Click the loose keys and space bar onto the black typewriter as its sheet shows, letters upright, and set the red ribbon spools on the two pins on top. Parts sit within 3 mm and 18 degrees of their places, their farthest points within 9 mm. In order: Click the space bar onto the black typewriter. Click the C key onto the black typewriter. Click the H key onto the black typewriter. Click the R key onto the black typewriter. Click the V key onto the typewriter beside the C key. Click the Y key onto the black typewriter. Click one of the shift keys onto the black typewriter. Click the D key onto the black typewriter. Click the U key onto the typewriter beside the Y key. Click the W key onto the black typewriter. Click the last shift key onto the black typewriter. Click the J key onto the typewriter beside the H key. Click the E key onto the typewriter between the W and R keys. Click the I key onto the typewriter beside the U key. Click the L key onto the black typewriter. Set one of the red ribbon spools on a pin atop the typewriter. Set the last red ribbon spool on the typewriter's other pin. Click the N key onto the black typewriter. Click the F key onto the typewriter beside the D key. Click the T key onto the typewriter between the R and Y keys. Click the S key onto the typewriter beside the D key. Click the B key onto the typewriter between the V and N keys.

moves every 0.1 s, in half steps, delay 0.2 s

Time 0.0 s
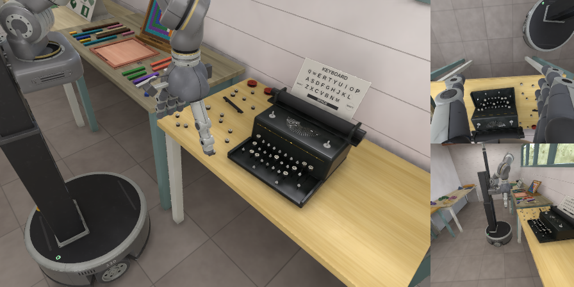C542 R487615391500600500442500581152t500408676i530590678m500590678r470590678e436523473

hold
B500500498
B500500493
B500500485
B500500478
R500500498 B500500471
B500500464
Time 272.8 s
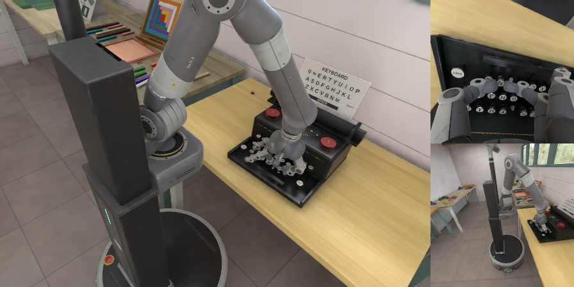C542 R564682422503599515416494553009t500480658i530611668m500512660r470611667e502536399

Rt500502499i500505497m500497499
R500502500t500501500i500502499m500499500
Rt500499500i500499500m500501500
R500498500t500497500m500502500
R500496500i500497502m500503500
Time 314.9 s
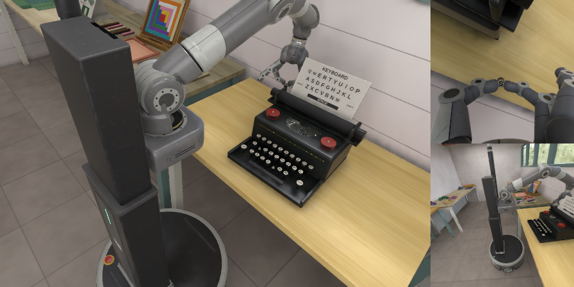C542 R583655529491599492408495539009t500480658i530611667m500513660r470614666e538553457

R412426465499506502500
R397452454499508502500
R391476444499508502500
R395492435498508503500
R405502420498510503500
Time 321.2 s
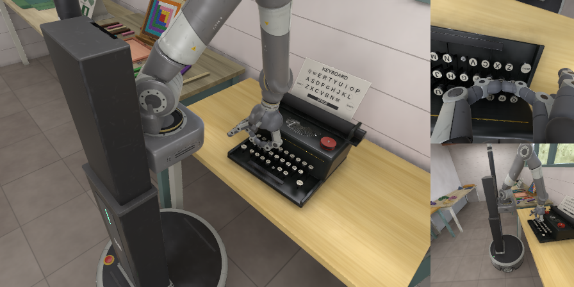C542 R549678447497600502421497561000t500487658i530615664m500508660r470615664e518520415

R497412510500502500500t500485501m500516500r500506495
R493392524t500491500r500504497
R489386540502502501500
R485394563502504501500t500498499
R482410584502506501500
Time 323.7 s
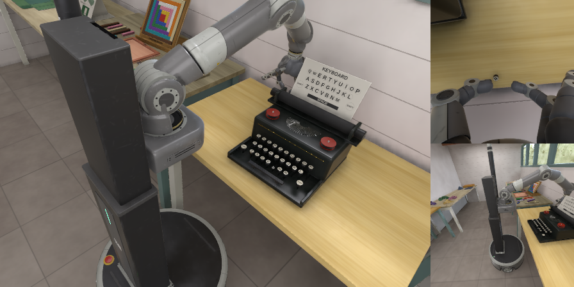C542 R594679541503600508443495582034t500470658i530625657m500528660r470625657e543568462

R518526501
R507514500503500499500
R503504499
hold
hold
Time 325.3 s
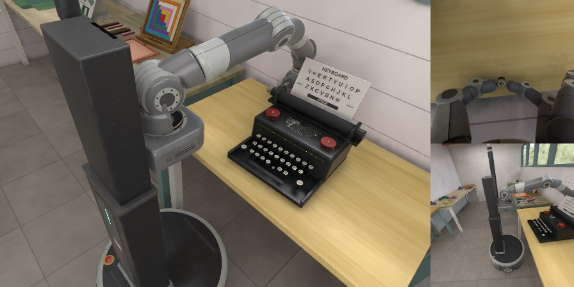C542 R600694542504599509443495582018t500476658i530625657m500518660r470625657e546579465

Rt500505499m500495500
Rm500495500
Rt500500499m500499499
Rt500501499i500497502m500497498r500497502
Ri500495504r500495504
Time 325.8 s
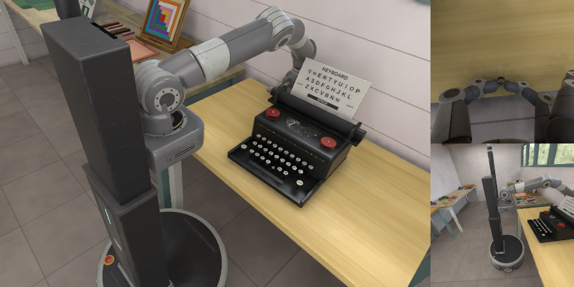C542 R600694542504599509443495582009t500480658i530625657m500513661r470625657e546579465

R498498499t500502499i500495504m500496498r500493506
R497484501i500492506r500493506
R489470503500504500500i500492506r500492506
R458462508500520500500i500493505r500495503
R426466513500538500500
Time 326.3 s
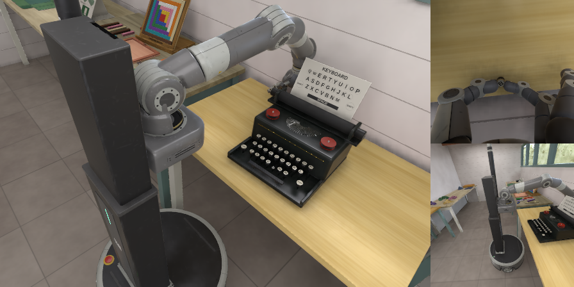C542 R599691542504599509445495583009t500480658i530615664m500513660r470615665e545576464

R410486515498546499500i500497502r500498502
R410508515498544499500
R434526510500534500500
R459532507500520500500r500500499
R482528503499510502500r500502498
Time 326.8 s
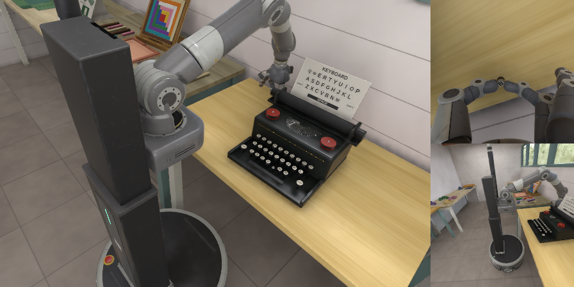C542 R578689546508599507478495598009t500480658i530611667m500513660r470612668e535563470

R495518501r500501499
R500506500r500499501
hold
hold
hold
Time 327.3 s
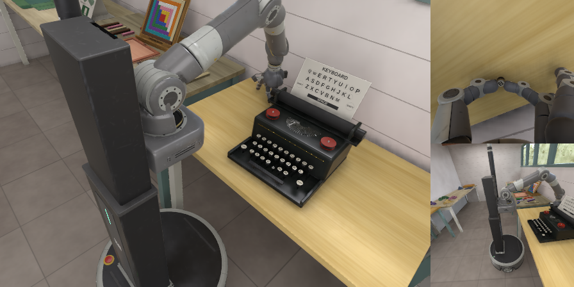C542 R576694546508600506483496598009t500480658i530611668m500513660r470612667e534565472

R500502500t500501499m500498499
Rt500499500m500499500r500501500
R500496500t500498500m500502500
R500490500t500497500m500503500
R500492500t500495500i500504497m500508500r500503497
Rt500498500i500509494r500506495
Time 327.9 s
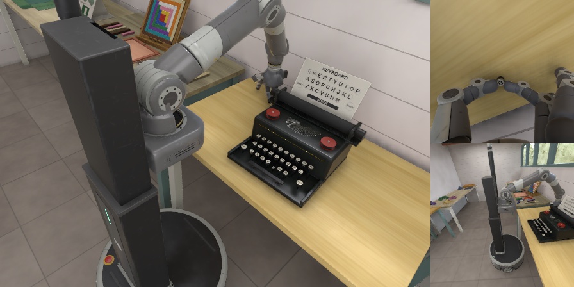C542 R576693546508600506483495598012t500479658i530611668m500514660r470612667e534564472

Ri500511492r500508493
Ri500508493r500509492
R500496500t500498500i500504496m500504500r500507494
R500484500500498500500t500494500i500505496m500507500r500505496
R500470500500494500500t500494500i500503497m500507500r500503498
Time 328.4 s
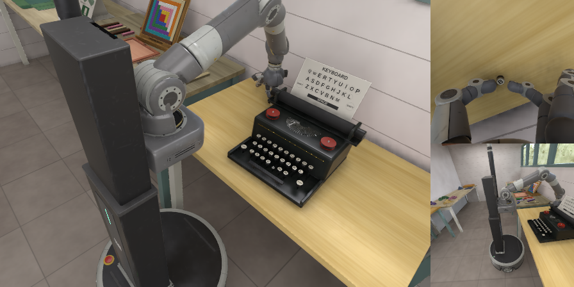C542 R576692546508600506483495598021t500476658i530619662m500521660r470622659e534564472

R499458497498476503500i500503497
R499456497496458507500i500505496
R503470499495446509500i500503497
R502494501497444510500
R500518500498458508500i500505496
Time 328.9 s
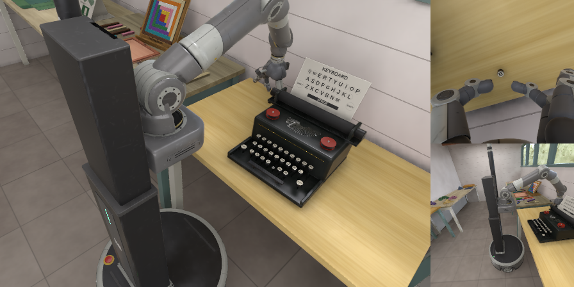C542 R576683546502600505455496589034t500471658i530620661m500528660r470625657e536561468

R500530500497474505500
R499524502499486502500
R500516500i500505496
R501506498
Ri500502498
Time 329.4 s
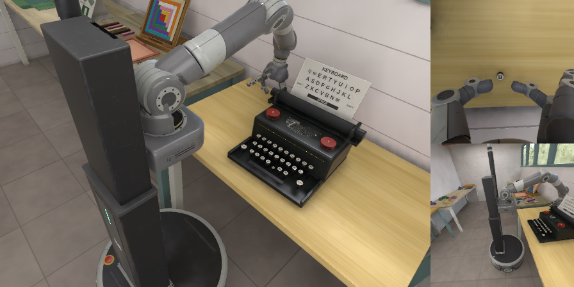C542 R575688546497600504435495576034t500470658i530623659m500528660r470625657e539568468

hold
hold
hold
R498508499500504500500t500505500m500495500e507508495
R498516499501508503500e509514496
R499522497501510503500m500495500
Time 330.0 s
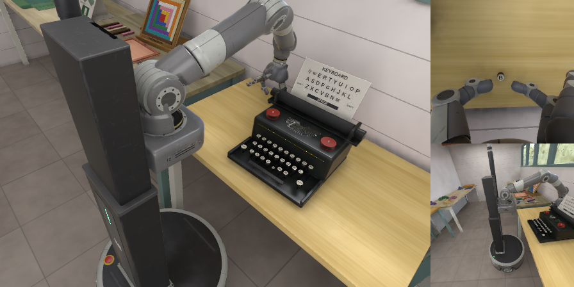C542 R575689546497600504436495577033t500471658i530625657m500527660r470625657e540568467

R500522500500508500500t500503500m500495500
R498518499m500495500
R500510500t500503500m500495500
R500504500t500503500m500495500
Rt500504500m500495500
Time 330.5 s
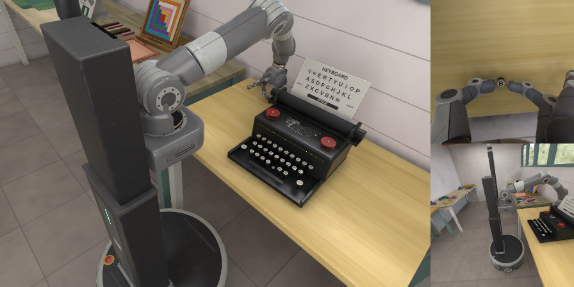C542 R575694546497600504441495580020t500476658i530625657m500519660r470625657e541572468

Rt500504500m500495500
Rt500504500m500495500
Rt500504500m500495500
Rt500500499m500499499
Rt500501498i500496503m500497498r500498502
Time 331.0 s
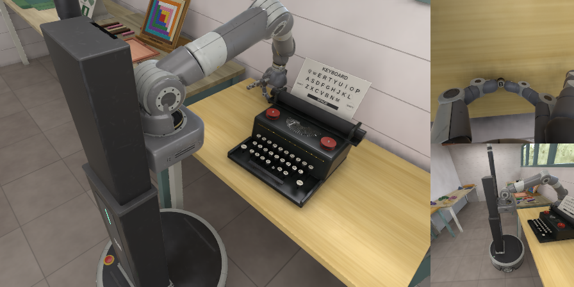C542 R575694546497600504441495580010t500480659i530625657m500513660r470625657e541572468

Ri500494506r500495504
Rt500502499i500493506m500496499r500494505
Ri500492506r500495504
Rm500497499r500494505
Ri500495504r500494505
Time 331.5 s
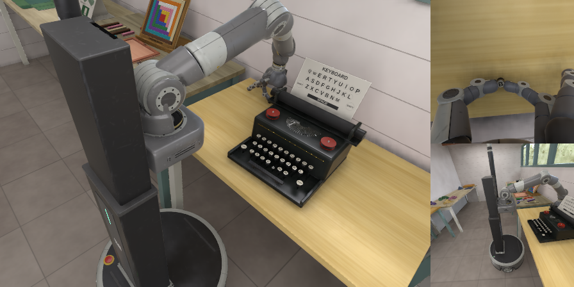C542 R575694546497600504441495580009t500480658i530619662m500512660r470620661e541572468

Ri500496503
Rr500499500
hold
R501498498
R498488496500502500500r500497502
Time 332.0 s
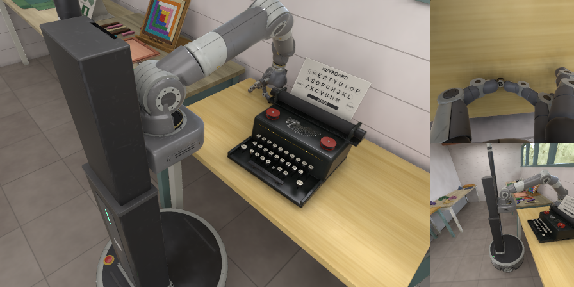C542 R575694546497600504441495580009t500480658i530611668m500512660r470613666e541571468

R491470492500506500500
R477446480500516500500
R463428465499526502500
R452414451497536501500
R443410442497544501500
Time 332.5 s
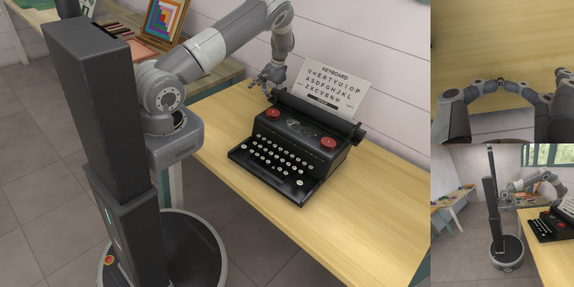C542 R572685542497600505448495585009t500480658i530611668m500512660r470611668e539564466

R438410436496550502500
R438412432495554504500
R440418428496556502500
R440422424495558501500
R440426419495562501500
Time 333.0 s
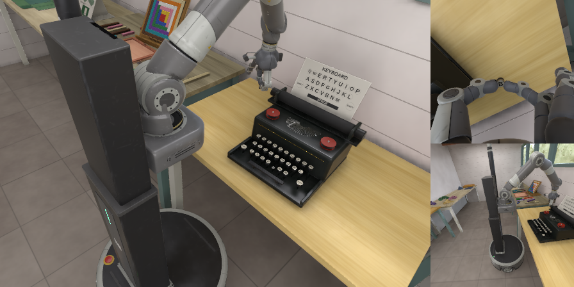C542 R554659524499600504496496600009t500480658i530611668m500512660r470611668e521530450

R444434417496566502500
R453444410496570502500
R460452405496574502500
R469462401496578502500
R477470399496580502500
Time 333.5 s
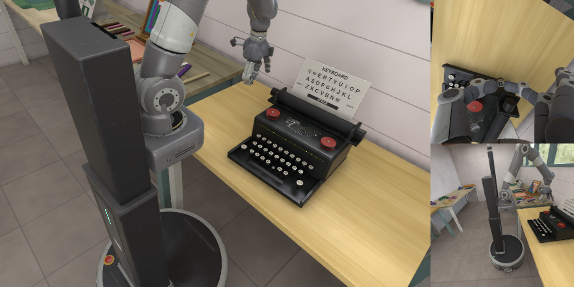C542 R540642499501600502557498582009t500480658i530611668m500512660r470611668e495512434

R489480395496580500500
R502490393496582500500
R514494392497580501500
R524498391498578499500
R535502391497576498500
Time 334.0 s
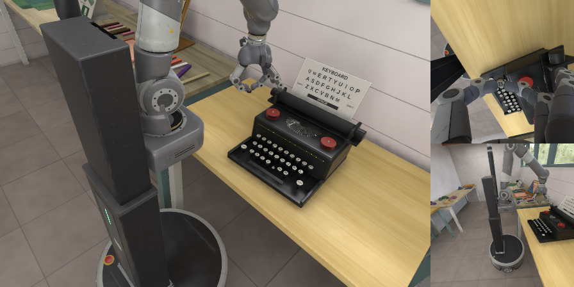C542 R538637470501600500598499519009t500480658i530611668m500512660r470611668e477506422

R541506392497574498500
R549516395498570496500
R552528398498566496500
R552552405499560497500m500496498
R550576418499552497500
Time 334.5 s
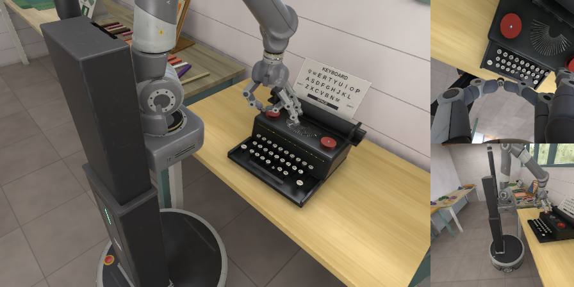C542 R550641441503600498587496452009t500480658i530611668m500512660r470611668e478506418

R540598435498540496500
R529610454498530496500e612534507
R519606472499518497500
R512592484499508497500
R504572493
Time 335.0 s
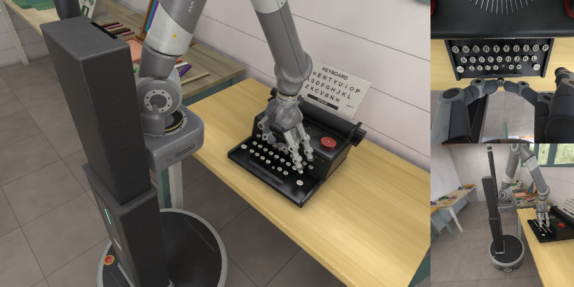C542 R559664426503600496566496425009t500480658i530611668m500512660r470611668e499511420

R500552500
R500534500
R501518498500502500500
R502506501
hold
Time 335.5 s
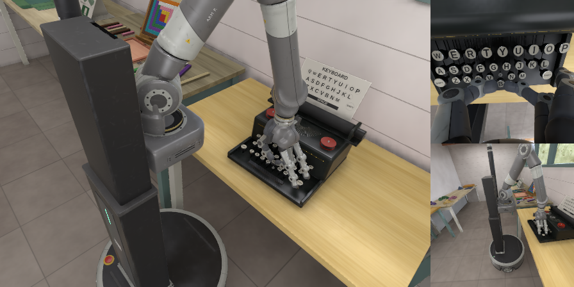C542 R560679424503600496564495423009t500480658i530611668m500512660r470611668e517520422

hold
R500500500
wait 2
R502504501
R503506502
R503508502
R503508502499502497500
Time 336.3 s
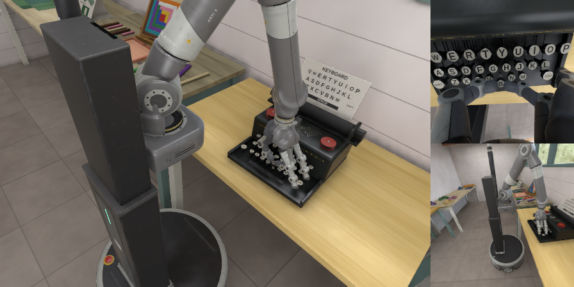C542 R560680425503600496564495423009t500480658i530611668m500512660r470611668e518521423

R502508501
R499508502500500500500
R500506500
hold
hold
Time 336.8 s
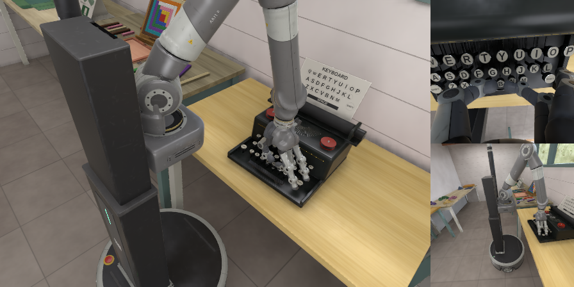C542 R561682425504600496563494423009t500480658i530611668m500512660r470611668e520522424

hold
R500500500t500501500m500498499
R500502500t500501500m500499500
R500498500t500498500m500502500
R500496500t500497500m500503500
Ri500501499m500504500r500501499
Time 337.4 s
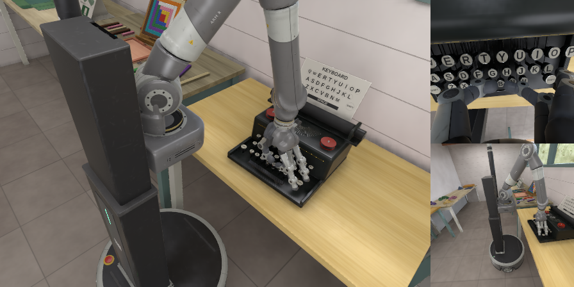C542 R561682425504600496563494423009t500480658i530611668m500512660r470611668e520522424

R500498500t500501500i500507495m500504500r500507495
Ri500510492r500510492
Ri500510492r500511492
Rt500506500i500508493m500495500r500509493
R498500499
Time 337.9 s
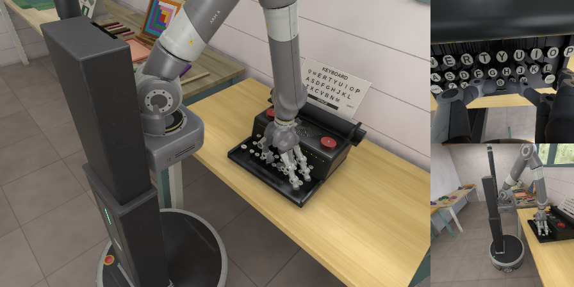C542 R561682425504600496563494423015t500479658i530618662m500517660r470618662e519522424

R498500499500498500500t500505500m500495500
R498500499t500504500m500494500
R498502499498498499500t500504500m500495500
R498508499t500504500m500495500
R499512502t500504500
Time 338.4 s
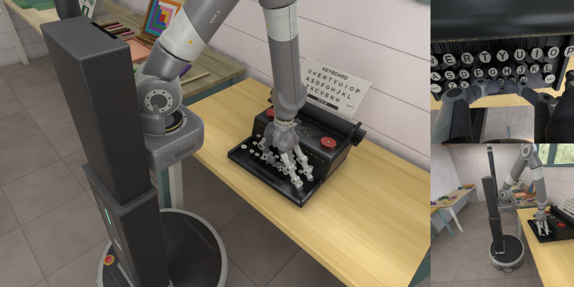C542 R560682425504600496564494423003t500485658i530624657m500511660r470625657e519522424

R500512500t500504500
R500516500t500500499i500498502m500497498r500498501
Ri500497503r500497503
R503512499i500496504m500497499r500496503
R503504499i500495504r500494505
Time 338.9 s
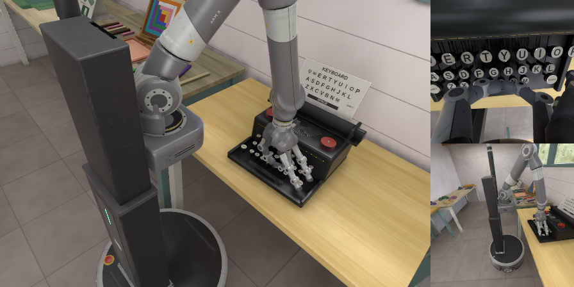C542 R560683425504600495564493424000t500488657i530623658m500508659r470623658e521522425

R500496500i500494504r500495504
R500494500i500496503r500496503
Ri500498502r500497502
Rt500501500
hold
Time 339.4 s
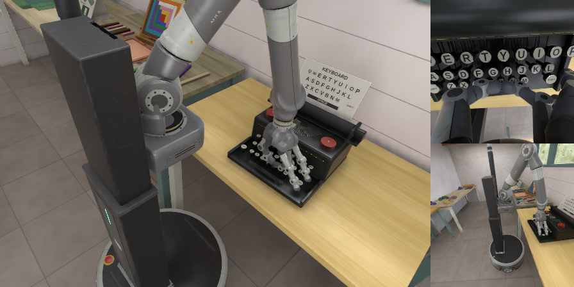C542 R560682425504600495564494424000t500487657i530617663m500507660r470618663e520522425

R500498500
R500490500t500497500i500502499m500504500r500502498
R500476500t500489502i500506495m500513501r500506495
R500456500t500485501i500508493m500519500r500509493
R500438500t500486501m500516500r500506495
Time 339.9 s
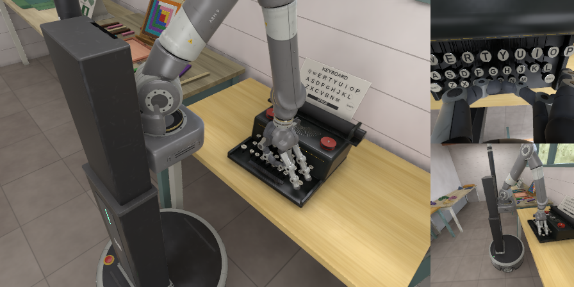C542 R560680425504600495564493424004t500484658i530618663m500511660r470617663e517520424

R500432500r500504497
R500436500t500496500
R500450500t500498499
R500464500
R500478500
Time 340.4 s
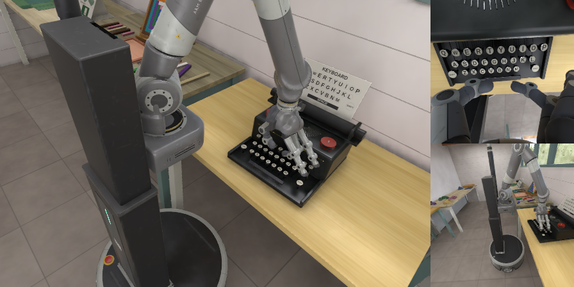C542 R560664425505600495564493424033t500471658i530624657m500527660r470625657e504513421

R502488501
hold
hold
R500500500
hold
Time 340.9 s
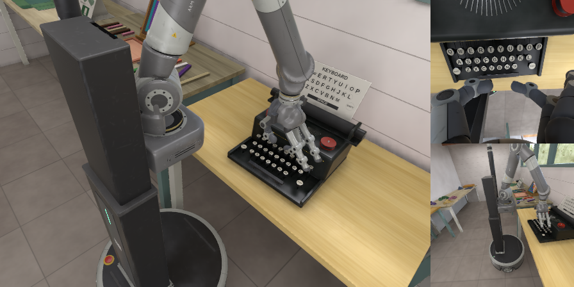C542 R560660425504600495564493424034t500470657i530625657m500527660r470625657e499511420

hold
hold
hold
hold
hold
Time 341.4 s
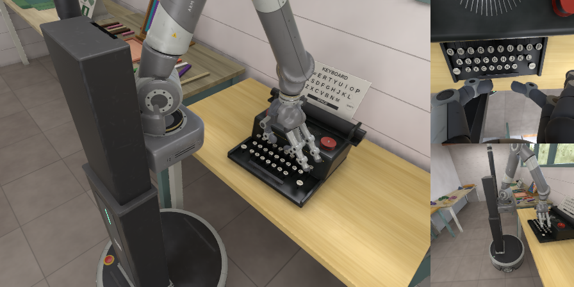C542 R560660425504600495564493424034t500470657i530625657m500527660r470625657e499511420

hold
hold
hold
hold
hold
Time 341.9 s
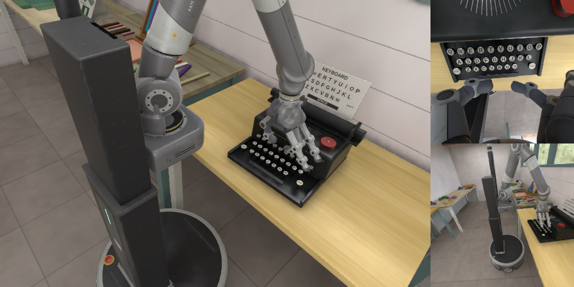C542 R560660425504600495564493424034t500470657i530625657m500527660r470625657e499511420

done
